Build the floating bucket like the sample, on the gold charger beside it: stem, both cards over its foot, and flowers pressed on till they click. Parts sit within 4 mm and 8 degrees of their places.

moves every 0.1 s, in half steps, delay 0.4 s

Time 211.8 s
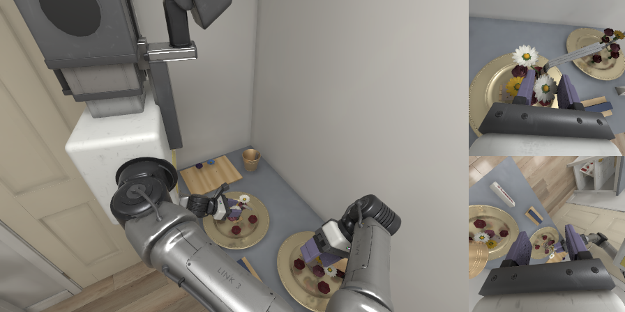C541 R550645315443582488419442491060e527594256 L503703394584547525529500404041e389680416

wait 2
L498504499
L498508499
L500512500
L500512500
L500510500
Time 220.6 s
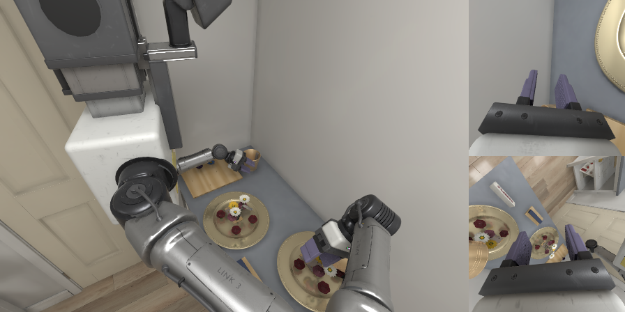C541 R550645315443582488419442491060e527594256 L521700455585551488448584487034e404686433

L494522568512498541500
L492522567511498538500
L494522568511498538500
L489522572508498539500
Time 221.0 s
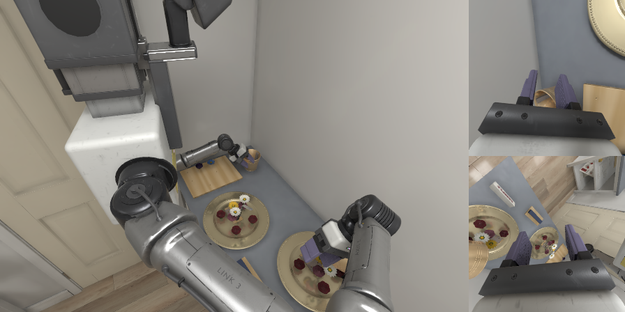C541 R550645315443582488419442491060e527594256 L520705469568573493427567491034e412687443

L483522577506500538500
L476522580503504535500
L470522579501506532500
L471518570498506525500
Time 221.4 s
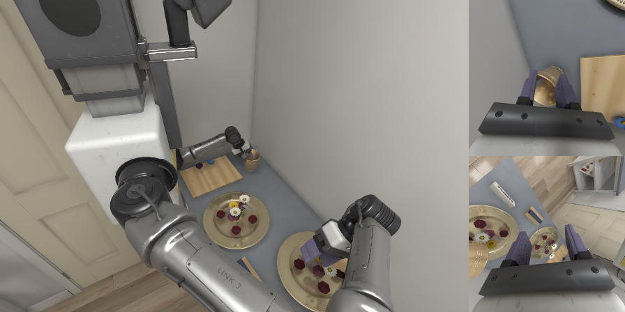C541 R550645315443582488419442491060e527594256 L518709483545589500411545494034e421686456

L477514550498506518500
L487508527498504511500
L495504511
hold
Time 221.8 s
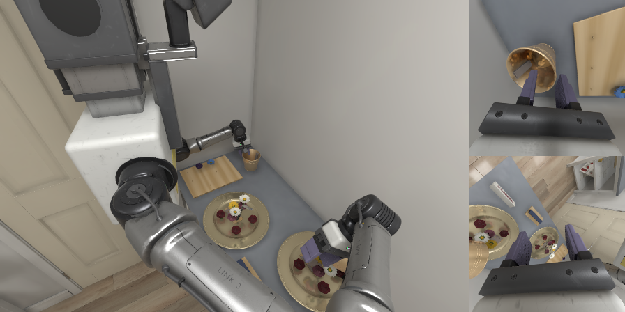C541 R550645315443582488419442491060e527594256 L513714500522597501403522497034e427681468

hold
hold
L501508496
L501516491
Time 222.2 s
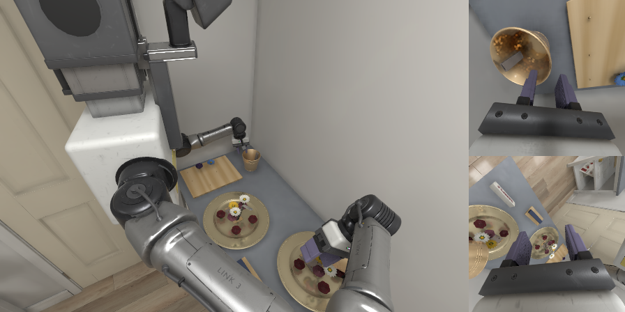C541 R550645315443582488419442491060e527594256 L511716505516599499401516499034e429679474

L503530488
L507540490
L507544493
L505540496
L503528499
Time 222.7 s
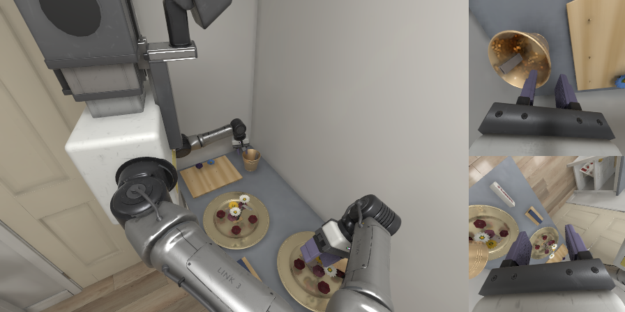C541 R550645315443582488419442491060e527594256 L511719504516599499401516499034e429679472

L503514499
L503504499
hold
hold
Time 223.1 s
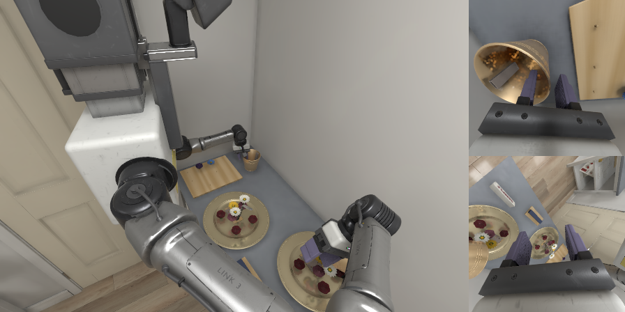C541 R550645315443582488419442491060e527594256 L512726503516599499401516499034e430680470

L499500502500500500466
hold
hold
L500500500
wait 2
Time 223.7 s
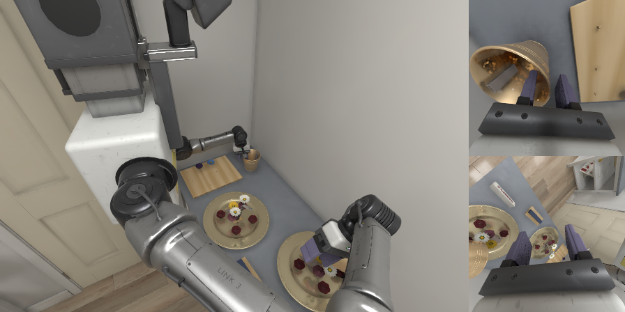C541 R550645315443582488419442491060e527594256 L512727503516599499401516499034e430681470

hold
hold
hold
hold
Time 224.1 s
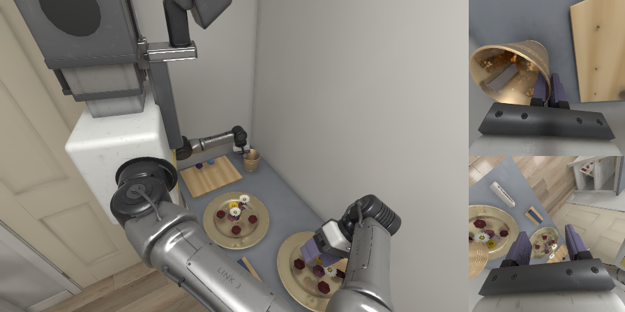C541 R550645315443582488419442491060e527594256 L512727503516599499401516499007e430681470

L500496500
L500492500
L502482501
L502476501
L500472500
L498472499
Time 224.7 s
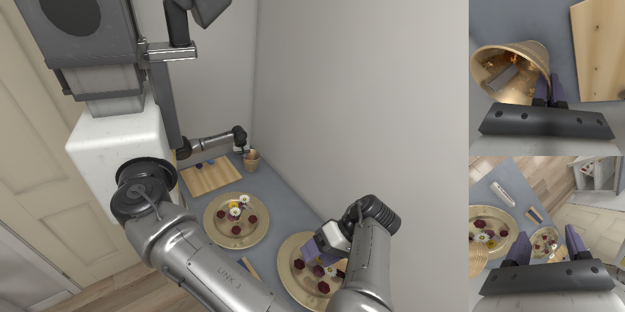C541 R550645315443582488419442491060e527594256 L512727503516599499401516499006e430681470

L499468494497500498500
L496460488493498496500
L492442476484496492500
L489426466477494487500
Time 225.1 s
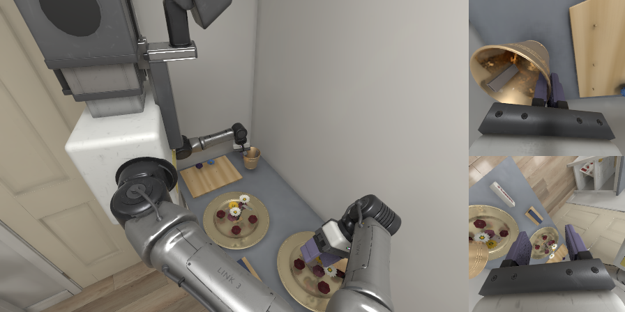C541 R550645315443582488419442491060e527594256 L512722503516599500401516499006e430680471

L487410458474492485500e485504490
L485400454470490483500e480498501
L486396452468490484500e472488525
L488400449467492485500e465478542
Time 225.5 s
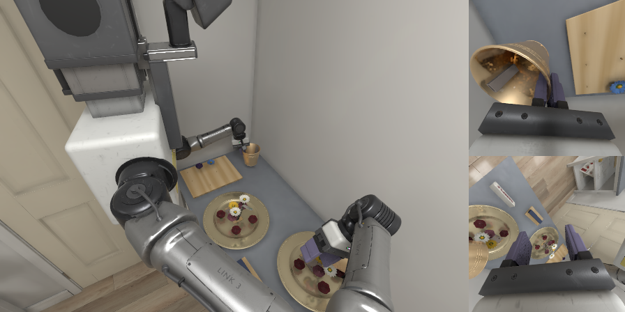C541 R550645315443582488419442491060e527594256 L511712499520598492402520496006e428680471

L495412442466492490500e469474547
L504426431464490493500e476474544
L513440422462490497500e495486526
L519450417461490498500e514502497
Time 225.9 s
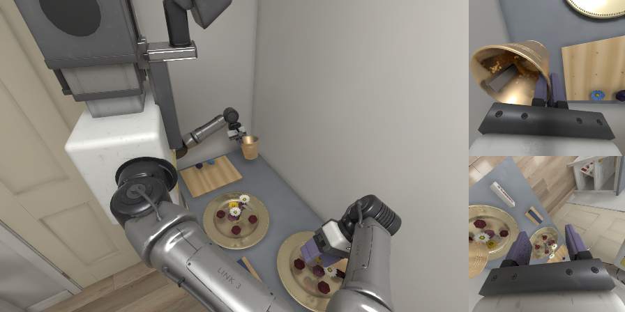C541 R550645315443582488419442491060e527594256 L508692490533591475406529484006e424680471

L524454413460490500500e519506493
L524456413461490501500e523510484
L523456417461490501500
L525456414461490501500
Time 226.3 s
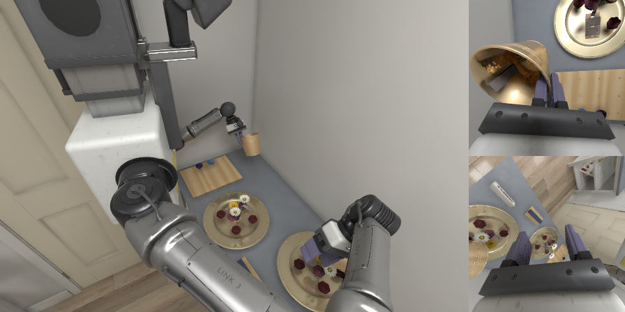C541 R550645315443582488419442491060e527594256 L509677475539581455409528470006e419675479

L525456414461490501500
L523454417461490501500
L521454416461490501500
L521456416461490501500
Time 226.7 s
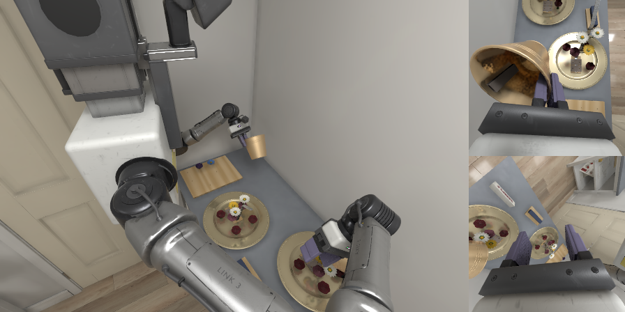C541 R550645315443582488419442491060e527594256 L514668458542566438411517457006e424678475

L520460418462490504500e526522424
L517464423462492506500e523520422
L509470424463494509500
L505476427464494512500
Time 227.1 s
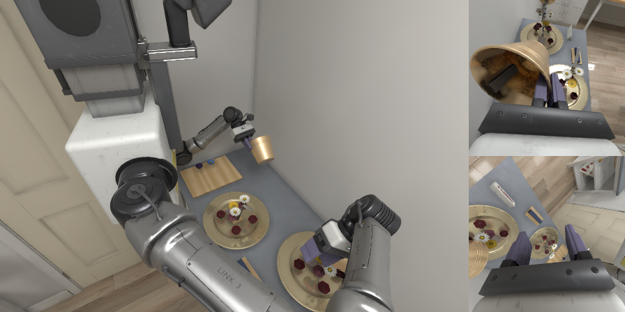C541 R550645315443582488419442491060e527594256 L519658440547547425415503448006e431683463

L501480429464496512500
L501480429464498512500
L500482431464498515500
L500484431464496515500e489502414
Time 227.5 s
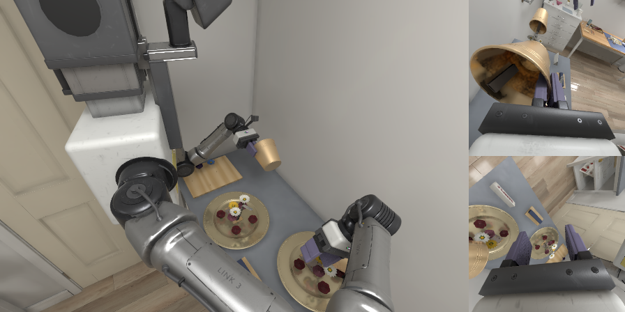C541 R550645315443582488419442491060e527594256 L522651424549529418418484445006e436687448

L499486432464496515500e482498410
L496490433464498515500e477494411
L491504441464498515500e461494432
L484520447465500518500e444496461
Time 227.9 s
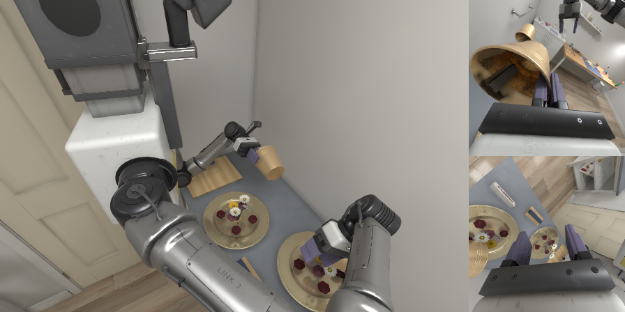C541 R550645315443582488419442491060e527594256 L522647409549511414422462450006e435689433

L476536453466502519500e433494468
L472546458466502519500e429490477
L471552460465502520500e427490484
L470554461466502519500e435488482
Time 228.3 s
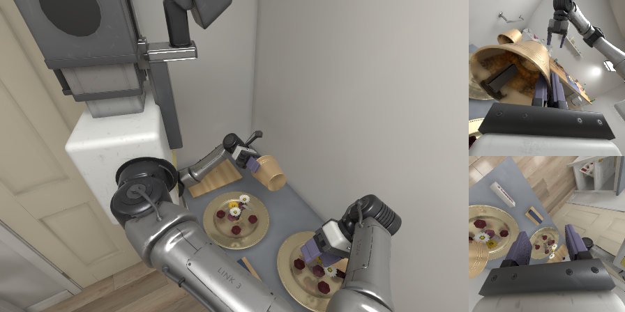C541 R550645315443582488419442491060e527594256 L521647396551494414428442462006e430688415

L474550464469502518500e443490492
L477542466473502516500e454490497
L482532476481502511500
L488520485487502508500
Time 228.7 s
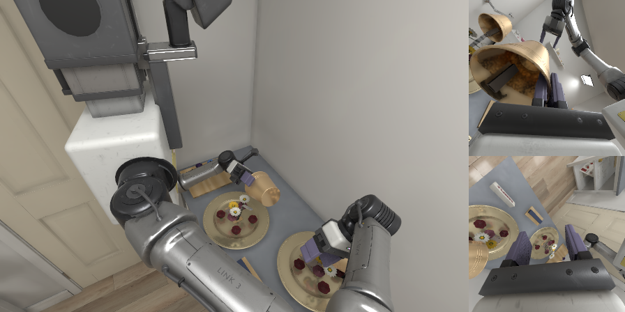C541 R550645315443582488419442491060e527594256 L516656387551480417437425480006e416686410

L495510492
hold
hold
L500498500498500499500
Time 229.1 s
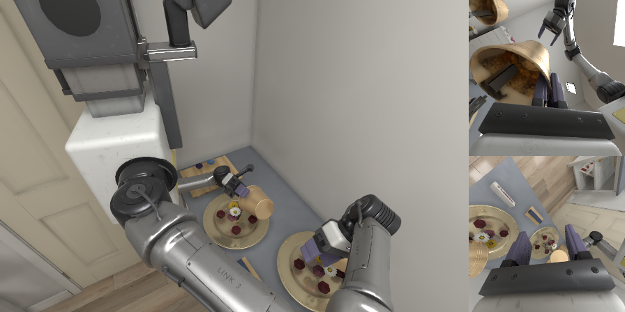C541 R550645315443582488419442491060e527593256 L511665380553471420445417494006e406684408

hold
hold
L501502503
L499502504
L499504504502500501500
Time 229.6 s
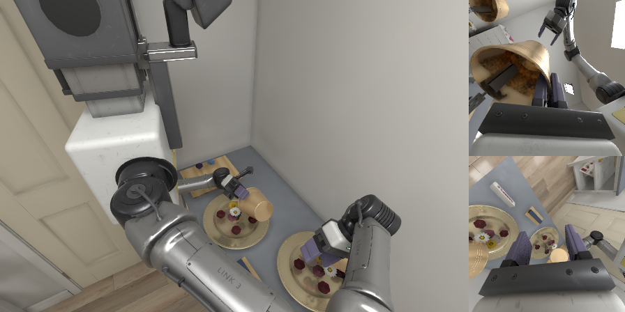C541 R550645315443582488419442491060e527594256 L511665380553470421446416496006e405684407

L498504506
L498504506
L498502506
L498502506
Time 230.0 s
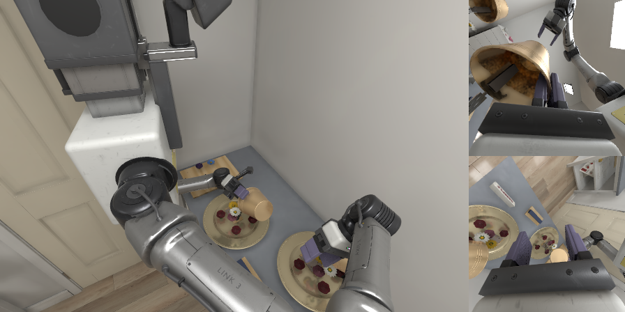C541 R550645315443582488419442491060e527594256 L511665380553470421446416496006e405684407

L497500505
L496502507
L496504507
L497506508
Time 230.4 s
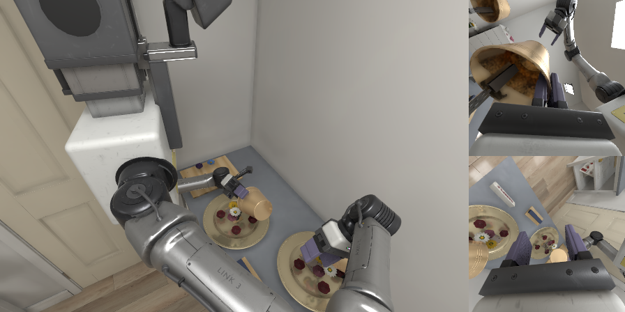C541 R550645315443582488419442491060e527594256 L510666382553470421446416495006e405684408

L497506505
L497506505
L498504503
hold
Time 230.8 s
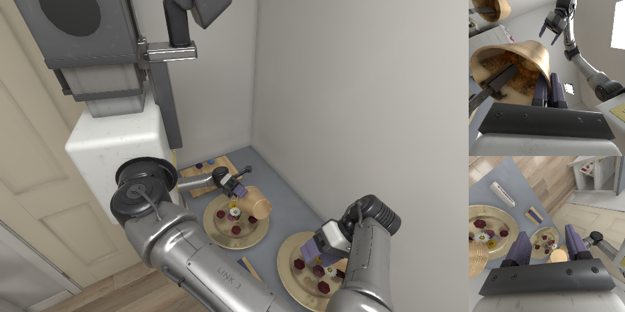C541 R550645315443582488419442491060e527594256 L510667383553470421446416496006e404684409

hold
L498502503
L496504507
L495508511500498500500
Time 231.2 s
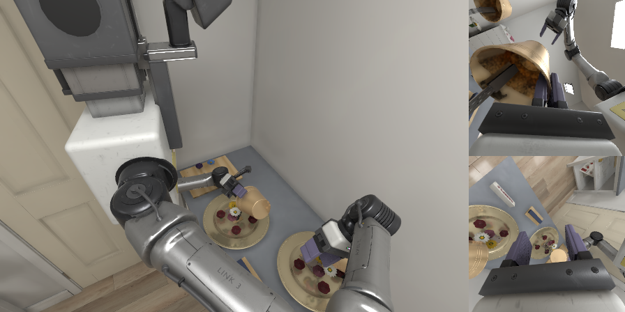C541 R550645315443582488419442491060e527594256 L509668384553470421446416495006e404684410

L493512514
L490516520
L487516520
L489516521
L490516520
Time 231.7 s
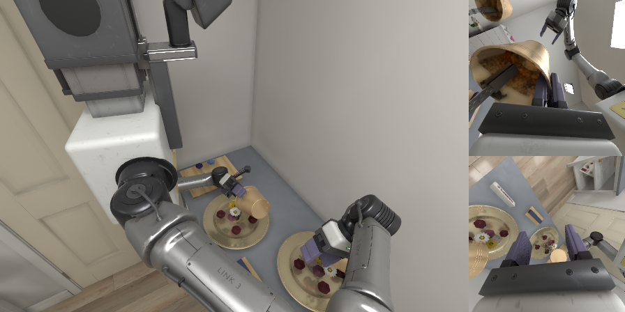C541 R550645315443582488419442491060e527594256 L509669385553470421446416495006e403684410

L491514518
L491512513
L493508510
L496506507
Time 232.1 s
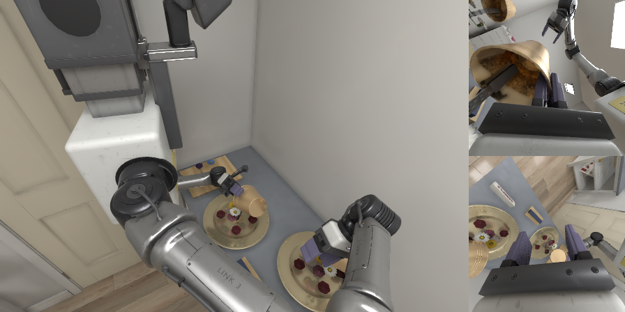C541 R550645315443582488419442491060e527594256 L506672389554470421446416495006e401684413

L497504505
hold
L499502502
hold
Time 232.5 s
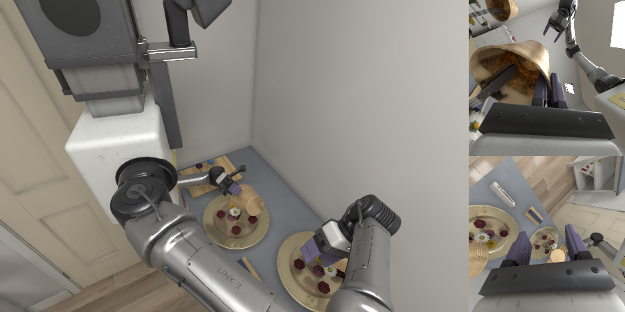C541 R550645315443582488419442491060e527594256 L504675392554471421446416495006e399684414

L500500500
hold
hold
L500500500500500500522
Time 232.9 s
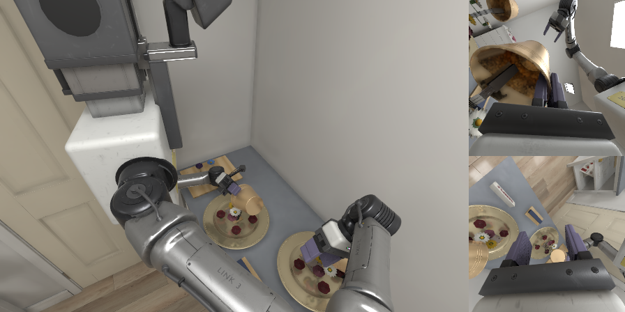C541 R550645315443582488419442491060e527594256 L504675393554470421446416495006e399684415

hold
hold
hold
hold
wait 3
